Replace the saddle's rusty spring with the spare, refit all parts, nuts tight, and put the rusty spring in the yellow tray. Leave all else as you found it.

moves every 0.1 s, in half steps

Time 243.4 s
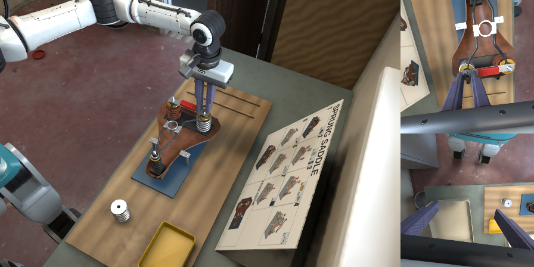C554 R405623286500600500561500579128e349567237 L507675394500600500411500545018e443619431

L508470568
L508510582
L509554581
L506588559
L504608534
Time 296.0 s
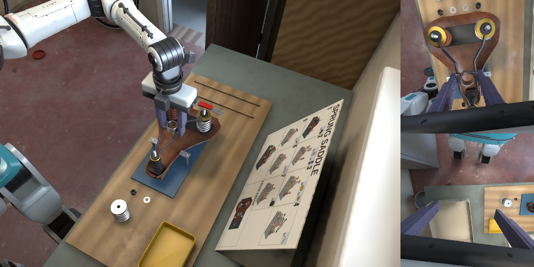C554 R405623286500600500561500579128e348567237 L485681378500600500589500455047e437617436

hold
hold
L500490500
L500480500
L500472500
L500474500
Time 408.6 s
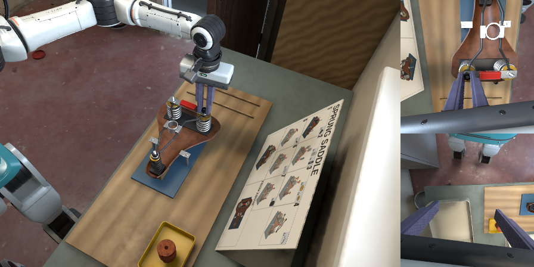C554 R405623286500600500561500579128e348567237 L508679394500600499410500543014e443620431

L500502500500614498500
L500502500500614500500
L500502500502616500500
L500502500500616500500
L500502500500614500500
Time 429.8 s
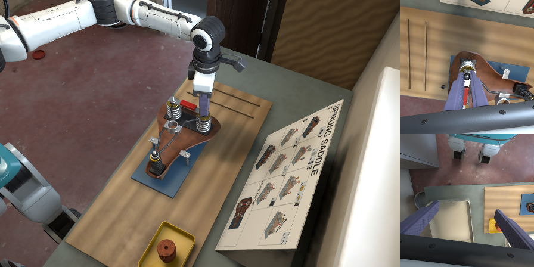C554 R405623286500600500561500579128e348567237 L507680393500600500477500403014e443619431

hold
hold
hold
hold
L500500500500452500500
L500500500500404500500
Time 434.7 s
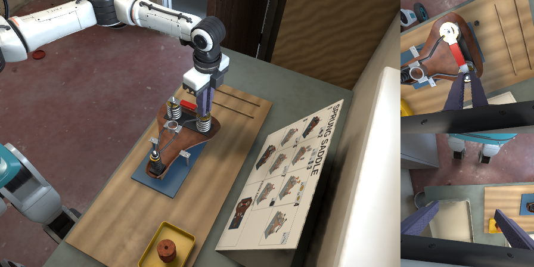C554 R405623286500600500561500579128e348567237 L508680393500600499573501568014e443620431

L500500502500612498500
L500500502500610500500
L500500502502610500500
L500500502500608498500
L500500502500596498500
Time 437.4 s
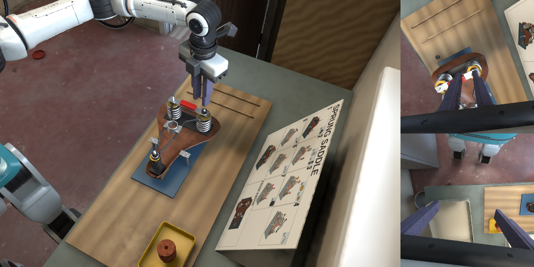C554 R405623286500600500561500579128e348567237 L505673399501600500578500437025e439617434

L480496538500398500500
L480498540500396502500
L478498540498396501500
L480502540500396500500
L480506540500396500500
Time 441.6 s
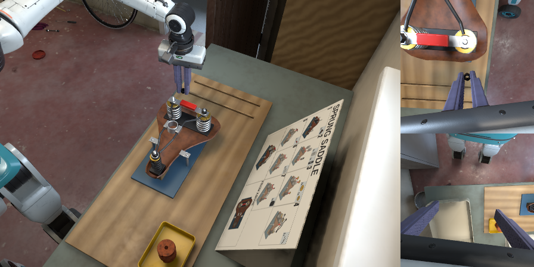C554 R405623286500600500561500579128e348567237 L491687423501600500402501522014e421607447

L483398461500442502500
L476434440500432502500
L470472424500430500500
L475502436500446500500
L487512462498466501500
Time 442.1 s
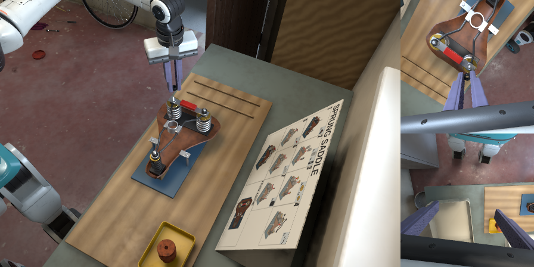C554 R405623286500600500561500579128e348567237 L485673408501600501406501466014e421606447

L494510484498484501500
hold
L500502500
hold
hold
L500500500
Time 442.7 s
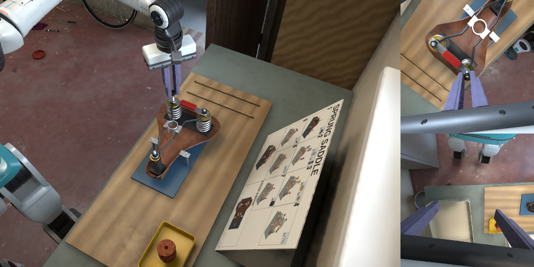C554 R405623286500600500561500579128e348567237 L484674405500600500409500459014e421606447

L500502500500492500500
L500504500500480500500
L500510500500476500500
L500514500500478500500
L500518498500486500500
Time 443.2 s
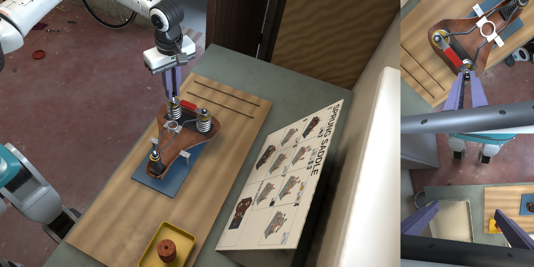C554 R405623286500600500561500579128e348567237 L484677405500600500417500444014e421606447

L500520498
L500516500
hold
hold
hold
L500502502500548500500
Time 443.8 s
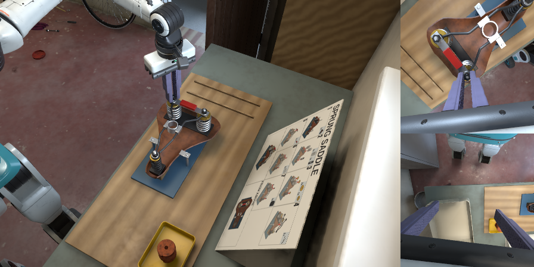C554 R405623286500600500561500579128e348567237 L484679405500600500417500444014e422606447

L500502502500596500500e500510502
L500502502500614500500
L500502500500614500500
L500502502500614500500
L500502502500616500500
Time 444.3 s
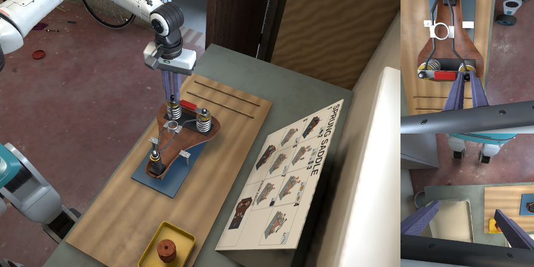C554 R405623286500600500561500579128e348567237 L484679405500600500404500529014e422607447

L500502502500616500500
L500502502500614500500
L500502502502614500500
L500502502502614500500
L500502502500616500500
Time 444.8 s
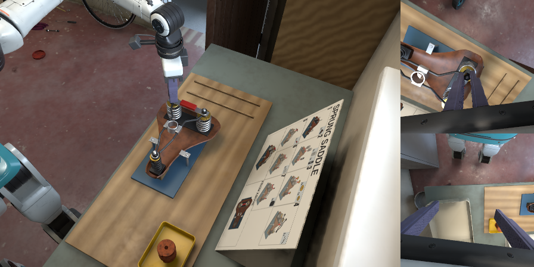C554 R405623286500600500561500579128e348567237 L484679405500600500492500600014e422607447

L500502502500616500500e500506500
L500502502500614500500
L500502502500614500500
L500502502500614498500
L500502502500616498500
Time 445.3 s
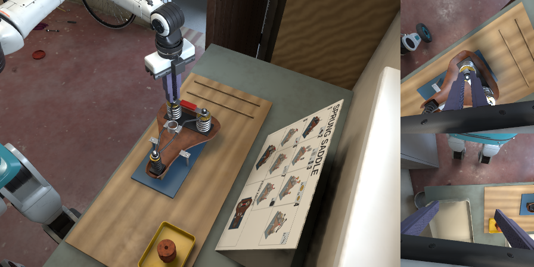C554 R405623286500600500561500579128e348567237 L484679405500600500584500554014e422607447

L500502502500616500500
L500502502502614500500
L500502502502614499500e502508500
L500502502500616500500
L500502502500616500500
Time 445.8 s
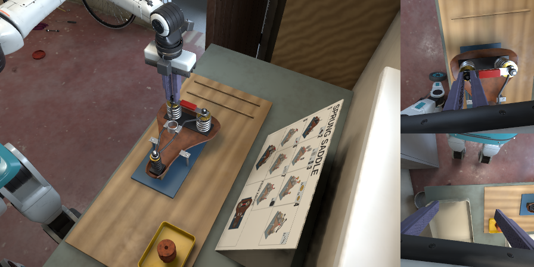C554 R405623286500600500561500579128e348567237 L484679405500600500586500450014e422608447

L500502502500614500500
L500502502500614500500
L500502502500614498500
L500502502500616500500
L500502502500608500500
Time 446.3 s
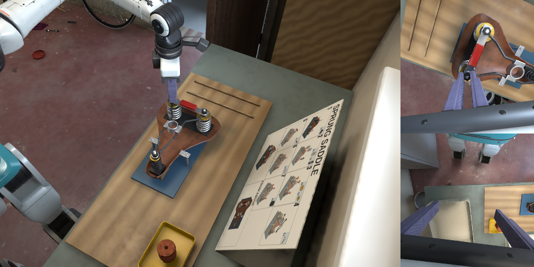C554 R405623286500600500561500579128e348567237 L484679405500600500495500400014e422608447

L500502502500566500500
L500502502500524500500
hold
hold
L500500500500500500500
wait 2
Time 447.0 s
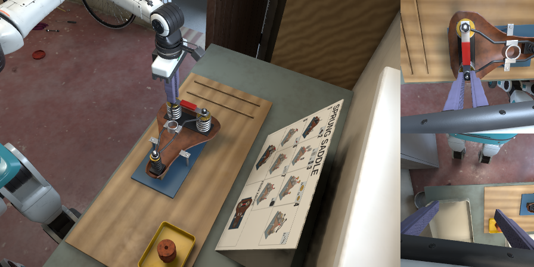C554 R405623286500600500561500579128e348567237 L484679405500600500465500406014e422608447

hold
L500500500500500500510
hold
hold
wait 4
L500500502500448500500
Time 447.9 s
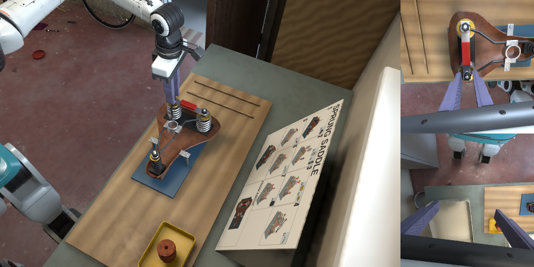C554 R405623286500600500561500579128e348567237 L484679405500600500470500405024e422608447

L500502502500400500500
L500502500500386500500
L500500500500386500500
L500498500500384500500
L500500500500384500500
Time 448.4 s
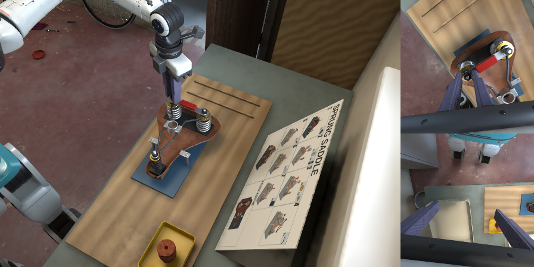C554 R405623286500600500561500579128e348567237 L484679405500600500570500429024e422607447

L500500500500384500500e500502500
L500500500500386500500
L500500500500386500500
L500500500500384500500
L500500500500384500500
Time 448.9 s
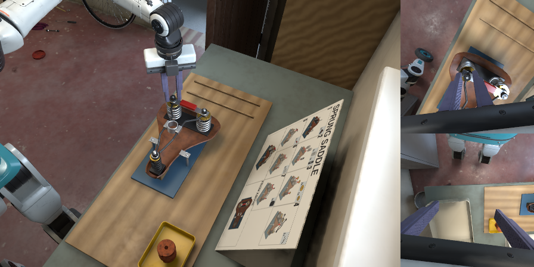C554 R405623286500600500561500579128e348567237 L484679405501600500596499530024e422606447

L500500500500386500500e502506500
L500500500500386500500
L500500500498384500500
L500500500500384502500
L500498500500386502500
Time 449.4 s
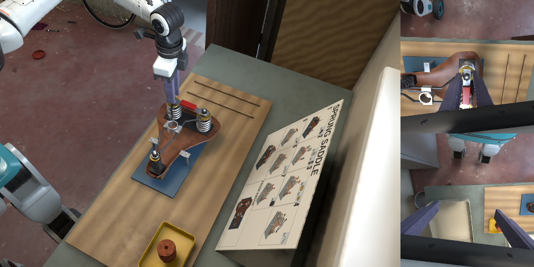C554 R405623286500600500561500579128e348566237 L484679405500600500518500598024e422606447

L500500500500386500500
L500500500500384500500
L500500500500384500500
L500500500500384500500e498502501
L500500500500384500500
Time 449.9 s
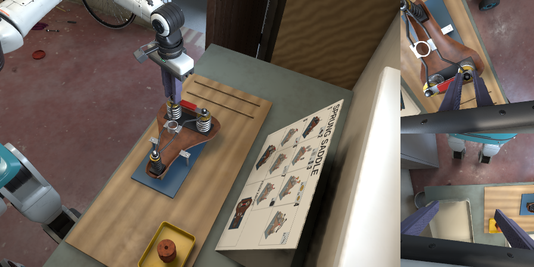C554 R405623286500600500561500579128e348567237 L484679405500600500421500561024e422606447

L500498500500386500500
L500500500500386500500
L500500500500392500476
L500500500500432500500
hold
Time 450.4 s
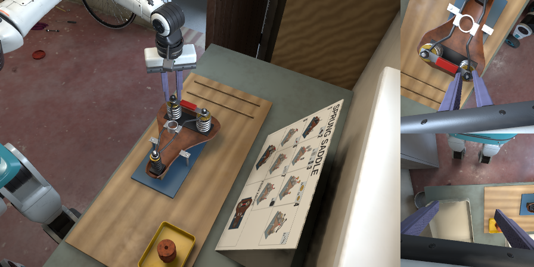C554 R405623286500600500561500579128e348567237 L484679405500600500402500482015e422605447

hold
hold
hold
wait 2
L500500500500548500500
L500500500500596500500e497508503
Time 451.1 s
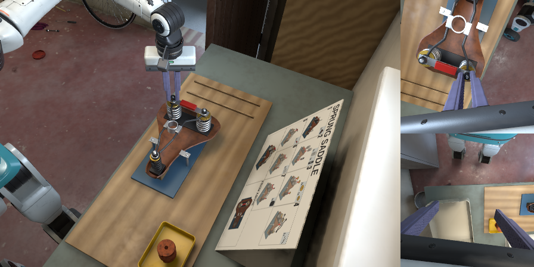C554 R405623286500600500561500579128e348567237 L484679405500600500400500507014e422605447

L500500500500614500500
L500500500500614500500
L500500500500614500500
L498500500500616500500
L498500500500616500500
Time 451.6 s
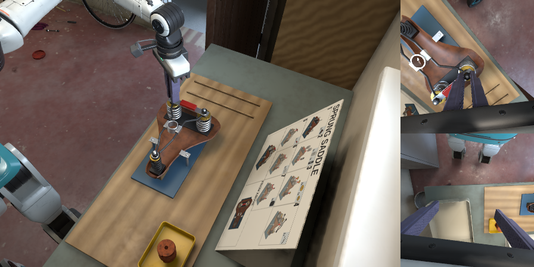C554 R405623286500600500561500579128e348567237 L484679405500600500460500591014e422606447

L498500501500616500500
L498500501500614500500
L498500501500614500500e500510502
L498500501500616500500
L498500501502616500500
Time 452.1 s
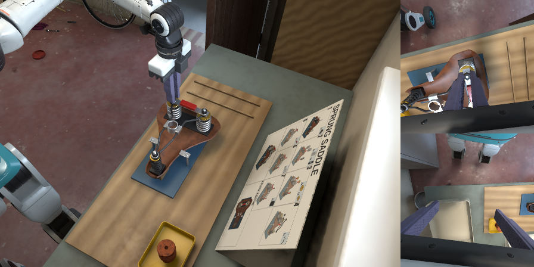C554 R405623286500600500561500579128e348566237 L484679405500600499563500578014e422607447

L497500503502614500500
L499500504502614500500
L499500504502616500500
L499500504500616500500
L499500504500614500500
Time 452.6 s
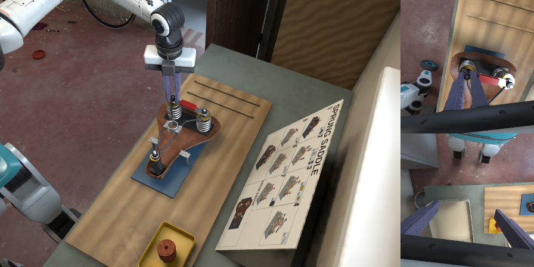C554 R405623286500600500561500579128e348566237 L484679405500600499598500481014e422607447

L501500504502614499500
L501500504500614498500
L501500504500614498500e498504501
L501500504500616498500
L501500502500616498500
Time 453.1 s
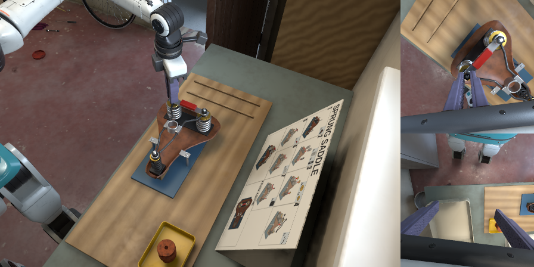C554 R405623286500600500561500579128e348567237 L484679405500600500528500404014e422607447

L501500502500614498500
L501500502500606498510
L501500502500566500500
L502500500500524500500
hold
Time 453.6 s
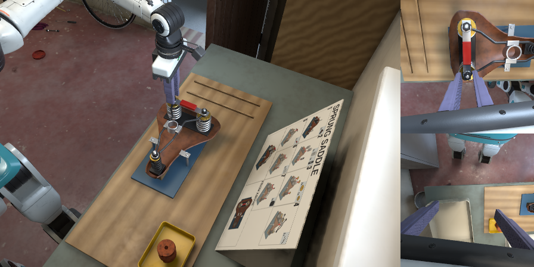C554 R405623286500600500561500579128e348567237 L484679405500600500467500406024e422607447

hold
L500500500
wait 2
L500500500500452500500
L500500500500404500500
L500500500500386500500e500502500
